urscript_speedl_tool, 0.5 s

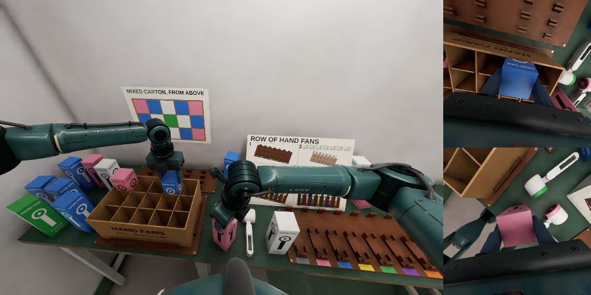R 10 434 235, -16 98 13, 62 0 78, 55. L -188 424 379, 0 100 0, 100 0 -10, 55. Base. Head 5 36. Camera 577, 0 59 81, 100 0 0

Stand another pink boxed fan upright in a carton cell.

speedl(in_tool([0.011, 0.001, -0.054, 0.00, 0.00, 0.00]), a=5) # right
rq_move(133) # right
speedl(in_tool([0.000, 0.000, 0.002, 0.00, 0.00, 0.00]), a=5) # left
rq_move(92) # left
set_base([0.000, 0.000, 0.000])
set_head([0.00, 0.00])
